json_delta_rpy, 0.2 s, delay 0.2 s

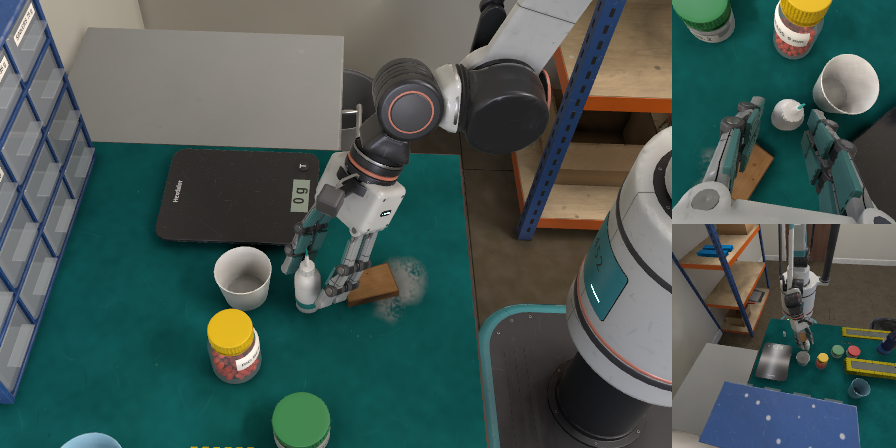R 556 116 54, 37 33 -87, 68 -73 1, 53. Camera 526 600 784, 1 -61 -79, -100 -4 1

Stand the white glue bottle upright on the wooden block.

{"arm": {"grip": 0.24}}
